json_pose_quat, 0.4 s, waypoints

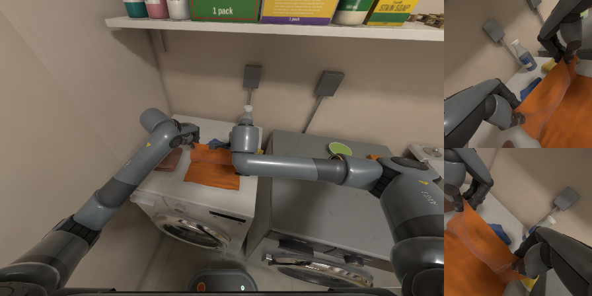R 548 -48 964, 9 0 -100, 100 -3 9, 0, tips 16 40 123, 24 49 125, 6 49 125, -13 48 121. L 586 120 967, 7 -4 -100, -86 50 -8, 0, tips 16 -38 124, 24 -52 125, 6 -51 125, -13 -47 121. Base. Head 0 46. Camera 131 0 1415, 70 0 -72, 0 -100 0
{"right": {"position": [0.548, -0.048, 0.964], "rotation": [0.030, 0.718, 0.695, 0.034], "gripper": 0.000, "thumb": [0.016, 0.040, 0.123], "index": [0.024, 0.049, 0.125], "middle": [0.006, 0.049, 0.125], "ring": [-0.013, 0.048, 0.121]}, "left": {"position": [0.586, 0.120, 0.967], "rotation": [0.020, -0.498, 0.866, -0.037], "gripper": 0.000, "thumb": [0.016, -0.038, 0.124], "index": [0.024, -0.052, 0.125], "middle": [0.006, -0.051, 0.125], "ring": [-0.013, -0.047, 0.121]}, "base": [0.000, 0.000, 0.000], "head": [-0.001, 0.801]}

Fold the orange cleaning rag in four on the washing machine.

{"right": {"position": [0.524, -0.044, 0.952], "rotation": [0.080, 0.711, 0.693, 0.084], "thumb": [0.020, 0.066, 0.111], "index": [0.023, 0.033, 0.117], "middle": [0.006, 0.040, 0.121], "ring": [-0.013, 0.049, 0.121]}, "left": {"position": [0.557, 0.126, 0.955], "rotation": [0.055, -0.507, 0.854, -0.100], "thumb": [0.021, -0.068, 0.111], "index": [0.022, -0.033, 0.116], "middle": [0.006, -0.042, 0.120], "ring": [-0.013, -0.048, 0.121]}}
